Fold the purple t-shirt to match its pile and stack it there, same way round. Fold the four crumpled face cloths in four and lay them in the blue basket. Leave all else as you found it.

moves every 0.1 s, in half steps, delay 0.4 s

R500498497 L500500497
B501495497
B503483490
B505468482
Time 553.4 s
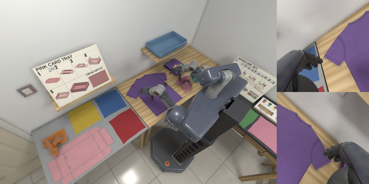C555 R594752477500600500434500575096t515488623i521606624m504606625r487607622l472604602e667752441 L524751418500600500566500425096t515512623i521394624m504394625r487393622l472396602e588753372

B506459476
B507458475
B506466480
B503480489
hold
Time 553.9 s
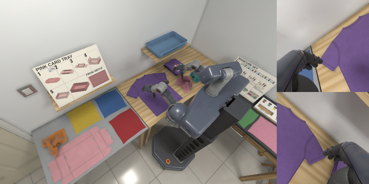C555 R611752489500600500438500579096t515488623i521606624m504606625r487607622l472604602e679752448 L537751434500600500562500421096t515512623i521394624m504394625r487393622l472396602e596753382

hold
hold
hold
hold
L506498503
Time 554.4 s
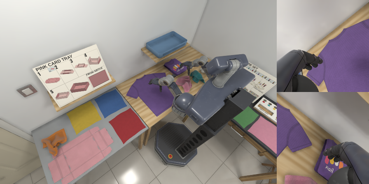C555 R618751493500600500440500580096t515488623i521606624m504606625r487607622l472604602e688752453 L543751441500600500560500420096t515512623i521394624m504394625r487393622l472396602e603753390

hold
hold
hold
hold
R492504486500494500500t500501500i500499500m500499500r500499500l500499500 L493504501500504500500t500499500i500501500m500501500r500501500l500501500
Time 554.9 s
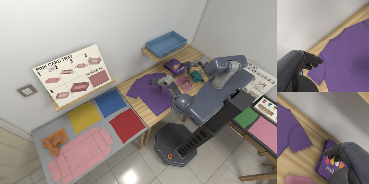C555 R619752495500600499440500580096t515488623i521606624m504606625r487607622l472604602e689752453 L545751442500600500559500420096t515512623i521394624m504394625r487393622l472396602e603753390

R482510473501488501500i500499500m500499500r500498500l500499501 L484510501501508501500i500501500m500501500r500503500l500502501
R473512465503484500500t500506502i500497501m500498500 L477514500500512503500t500494502i500503501m500502500l500501501
R472512460503482500500t500502501m500496500r500497500l500498502 L475514500500512503500t500498501m500503500r500503500l500503502
R469516458501480499500m500497500l500498501 L473516504500512503500m500503500l500501501
R467518456501480499500t500502500i500497500m500496500r500497500 L473518504500514503500t500498500i500503500m500504500r500503500l500502501
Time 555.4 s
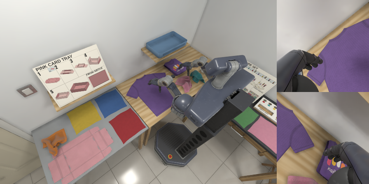C555 R617753492500600500437500578096t515489623i521604624m504606625r487606622l472603603e688753451 L543752443500600500557500418096t515511623i521396624m504394625r487394622l472397603e602753390

R463518452503478500500t500504501i500498501m500500501l500499500e493510487 L470518504500516503500t500495501i500503501m500501500
R462518448503476500500t500511502i500495501m500498500r500496500l500499500 L467520504501518501500t500497500i500503500m500503500r500503500l500502501
R460520446503476500500t500503501i500498501 L466522503501518501500t500494501i500503500
R459522445503474500500t500510502i500494501m500496500r500496500l499500500 L465522504500518503500t500487502i500507501m500504500r500504500l500502501
R458522443503474500500t500499499i500498499m500496500 L463522506500518503500t500499500i500501500m500501500
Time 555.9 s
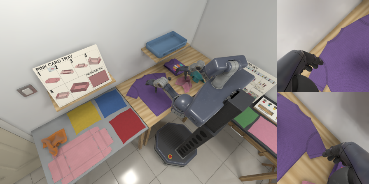C555 R608757481500600502423499564093t515493624i521601625m504601625r488602622l473599605e685757447 L535757444497600499546501411092t515506625i521399626m504399625r488399622l472400605e597755392

R458522441503472500500t500498499i500499499m500495500r500496500l499500500 L463522506501518504500t500493501i500503501m500503501r500505500l500502501
R455522438503472500500t500496498i500500499m500496500 L463524506501520504500t500505498i500499499m500503500
R455524438503472500500t500499499i500497500m500495500r500495500l500499500 L460526506501520504500t500501499i500501499m500505500r500505500l500503501
R453524439501470501500t500502499i500496500m500496500 L460526506500520503500i500501499r500503500
R452526438503470500500t500503500m500495500r500495500l500499500 L460524506500520503500t500498500i500503500m500505500r500504500l500503501e470494518
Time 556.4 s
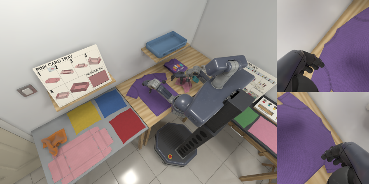C555 R597764466500600505410498543081t515500626i521595626m504597625r488597622l472594607e682760444 L525763446495600500529502404081t515499626i521404626m504402625r488404622l472403606e589756395

R453526436503470500500t500504500i500497500 L462524507501520504500t500497500i500505500m500505500r500503500l500502501e470492518
R455524435503470500500t500505500i500497500m500495500r500496500l499499500 L460526506500520506500t500497500m500505500r500505500l500504502
R453524436503470500500i500496500l499501500 L460526506500522506500t500497500i500504500m500504500r500503500
R452524438503470500500t500504500i500497500m500495500r500496500l499499500 L459524507500522503500t500497500i500504500m500505500r500504500l500505501
R452524438503470500500t500504500i500497500 L459524507500520503500t500497500i500505500r500503500
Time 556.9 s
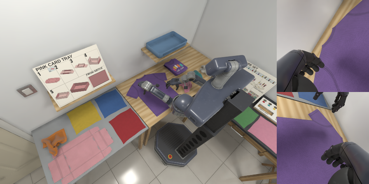C555 R584771450499600507401497517075t515501625i521592626m504590626r488590622l474588609e676761446 L514770449492600502510502401075t515498625i521408626m504409625r488409621l472407608e581755399

R455524438501472501500t500504500i500496500m500496500r500495500l500498499 L462524507501520504500t500497500i500504500m500505500r500505500l500504500
R458524441501472501500t500504500l500498499 L463524506501520504500t500497500i500504500r500503500
R460522446503474500500t500504500i500496500 L467522504500518503500t500497500i500503500e460496503
R476512465501484501500t500504500i500499500m500498500 L480512503500510503500t500497500e467508487
Rt500512499i500495499m500496499 Lt500497500e477518475
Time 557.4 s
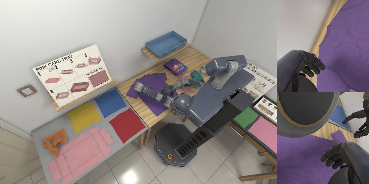C555 R569778431497600509401498486062t515508625i521586626m504584626r488584622l473585609e665763448 L502778451488599503488502401063t515494625i521415626m504416625r488416621l472415609e570753403

R501500499t500502500i500499500m500499500 L501498499t500496500i500503500m500502500e482520470
Rt500498500m500501500 Lt500490499i500506499m500503499e482518470
R497502494500498500500t500497500i500499500m500500501r500498500l500498500 L499502499500502500500t500501500i500501500m500501500r500502500l500502500e480514475
R482510476501488499500t500499500m500499500 L486510503501508501500t500495500i500503500m500502500e470504484
R472516460503480500500 L476516504501514501500t500502500i500498500m500500501r500502500e463498489
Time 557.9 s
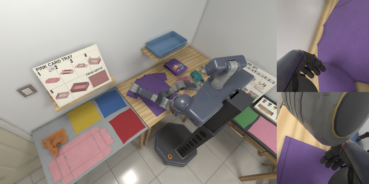C555 R565781425495599510403498476049t515517624i521581625m504580625r488583622l473584609e659763449 L498781452487599504481502402057t515490625i521418626m504418625r488417621l472415609e562756399

R479510470 L480510503i500499500e467502484
R494502489500496500500 Le477508480
Le484510476
L504498499e484508476
R499500496500498500500r500498500l500498500 L500500500500502500500m500501499r500502500l500502500e480506477
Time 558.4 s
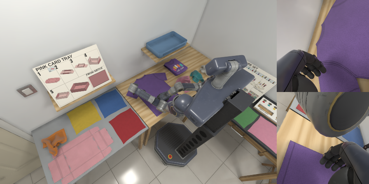C555 R560783420495599510406498467052t515514624i521580625m504580625r488581622l473582609e653762451 L494783453487599505475502403051t515486625i521421625m504420626r488419622l472417609e555758393

R484510479501490501500t500505500i500497500m500498500 L487508501499508501500t500495500i500503500m500502499e475498486
R469516460503482500500t500503500m500497500r500497500l500497500 L475516503500514503500t500497500m500503500r500503500l500502500e470490499
R465518453503478500500t500506500i500497500m500498500 L470518504500514503500t500494500i500503500m500502500r500503500l500502500e467488501
R467518453501478501500t501513498i500493499m500496499r500497500l500497500 L472518506500514503500t501487498i500507499m500504499r500503500l500503500e463488497
R472516458501480501500t500502500i500499500m500499500 L475516506500514503500t500497500i500502500m500501500e463486494
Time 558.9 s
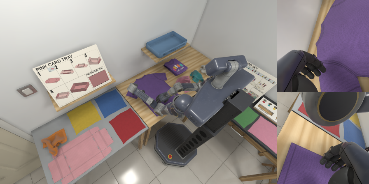C555 R558785417494599511408498462049t515516624i521579625m504579625r488579622l473581609e651762452 L492785453486599505471501404049t515485624i521421625m504421625r488421622l472419609e549759388

R476514465501482501500t500508499i500495500m500496500 L479514504501512501500t500491499i500506500m500504500
R486508480500490500500t499494501i500501501m500499501e479498493 L489506500501508501500t499506501i500498501m500501501
R497502492m500499500e500514477 Li500499500
Rt500495501i500501500r500498500l500499500e510518470 L503498500t500505500i500498500r500502500l500501500
R497502492501496501500m500499500 L499502501500502500500t500502500
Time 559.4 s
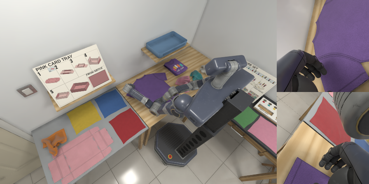C555 R550789406492599511416500446037t516523624i521575625m504576625r488576622l473578609e638758455 L485789455485599507460500408037t516477624i521426625m504424625r488424622l472422609e540756387

R487508482501490501500e483500489 L490508501500506503500
R486508483500490500500e483502489 L489508500500506503500
R496502490500496500500 L496502501
hold
hold
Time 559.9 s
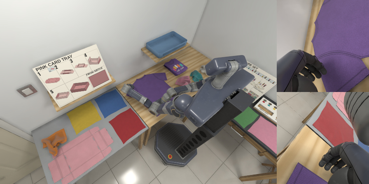C555 R547790404492599511419500442040t515519625i521574625m504574625r488574622l472577609e637760450 L483790455484598507457500410040t515481624i521425625m504425626r488425622l472423609e539755388

R503500500
hold
hold
L503498500
hold
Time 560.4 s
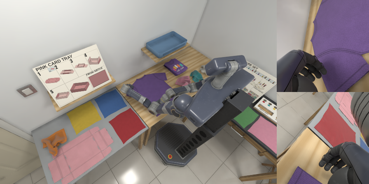C555 R547791402492599511420500441040t515519625i521574625m504574626r488574622l472577609e636761449 L483791455484598508456500410041t515481624i521425625m504425626r488426622l472423609e538754388

hold
R503506500 L503506500500500497500
R504514501500500497500 L503514500500500494500
R504522501499500496500 L503520500501500493500
R504526501499500496500 L503522500501500493500
R506526503499500496500 L503524500501500493500
R506526503499500496500 L501524501501500493500
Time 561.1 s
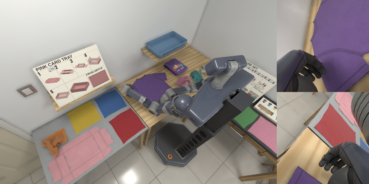C555 R547792403492599511420500441040t515519625i521574625m504574626r488574622l472577609e636761449 L483793456486599508456501410041t515481624i521425625m504425626r488426622l472423609e537754388

R504522501499500496500 L501522501500500494500
R504518501 L503516500500500494500
R504508501499500499500 L503508500
R503502500
hold
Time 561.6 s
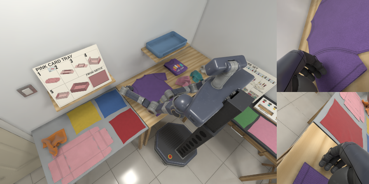C555 R548799403496599510420503441040t515519625i521574625m504574626r488574622l472577609e638762448 L483799456493599509456504410041t515481624i521425625m504425626r488426622l472423609e536753389

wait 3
R504498499
hold
R503498500
hold
hold
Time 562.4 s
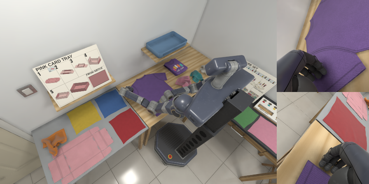C555 R548801403498600509420503441040t515519625i521574625m504574626r488574622l472577609e638762448 L483801456495599509456505410041t515481624i521425625m504425626r488426622l472423609e535752389

R503502500 L503500500
R503504500 L503502500
R503504500 L503504500
R501504499 L501504499
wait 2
R504502501t500501500r500498500l500497500 L503504500m500501500r500503500l500503500
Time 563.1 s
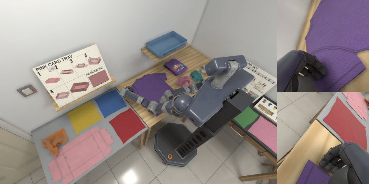C555 R548801404498600509420503441039t515519625i521574625m504574626r488574622l472577609e638762447 L483801456495599509456505410041t515481624i521425625m504425626r488426622l472423609e535752389

Rt500507499i500498500m500498499r500494500l500494500 L504504501t500491499i500505499m500503499r500505500l500506500
R504502501t501516497i500493499m500496499 L506504503t501479495i500511498m500506498
R506502503t501521494i500489498m500494498 Lt503467490i500517496m500509497r500503500
R506502503t502527491i500484497m500492498r500497500l500497500 L506502503t503469489i500516496m500510498r500503500l500503500
R507500501t502523491i500486497m500491498r500497500l500496500 Li500513496m500509498r500505500l500505500
